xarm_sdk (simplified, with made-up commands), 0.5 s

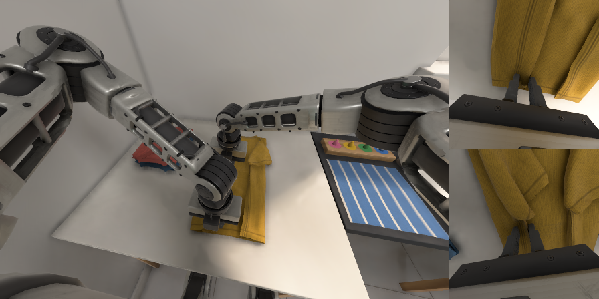R 449 63 16, 0 5 -100, -2 -100 -5, 20. L 264 63 17, 0 4 -100, -2 -100 -4, 20. Base. Camera 120 13 439, 70 12 -70, 17 -99 0
right.set_servo_cartesian([449.1, 62.7, 16.4, -177.4, 0.0, -1.2])
right.set_gripper_position(157)
left.set_servo_cartesian([264.1, 63.3, 16.6, -177.5, 0.0, -1.0])
left.set_gripper_position(157)
base.move(0.0, 0.0, 0.0)

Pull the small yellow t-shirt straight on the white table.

right.set_servo_cartesian([448.8, 67.1, 16.2, -177.4, 0.0, -1.2])
right.set_gripper_position(66)
left.set_servo_cartesian([264.9, 67.4, 16.4, -177.2, 0.1, -1.0])
left.set_gripper_position(74)
base.move(0.2, 0.0, 0.0)
